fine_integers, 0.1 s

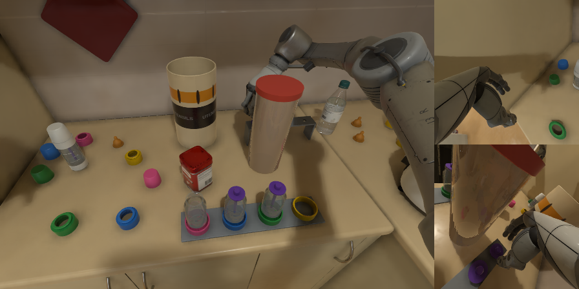R 734 -240 141, 0 0 -100, -35 94 0, 47, tips 13 19 135, 26 82 135, 7 83 136, -11 43 71. L 432 425 282, 0 0 -100, -26 -97 0, 56, tips 13 -15 134, 25 -86 136, 7 -87 135, -11 -44 71. Base. Head -8 42. Camera 139 -10 546, 73 -10 -67, -14 -99 0
73383,-23990,14119,-5520,30903,-55,4723,1335,1904,13453,2576,8217,13490,723,8278,13560,-1051,4336,7089,43166,42474,28226,-31136,4134,-37,5570,1269,-1478,13417,2544,-8649,13554,720,-8687,13543,-1115,-4374,7085,0,0,0,-1373,7338

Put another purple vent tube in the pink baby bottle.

73326,-23911,14153,-5518,30901,-50,4744,1364,1881,13456,2579,8222,13488,723,8262,13553,-1053,4345,7047,43161,42453,28236,-31132,4133,-37,5566,1302,-1480,13421,2573,-8579,13555,722,-8686,13544,-1113,-4374,7093,14,10,3,-1350,7315
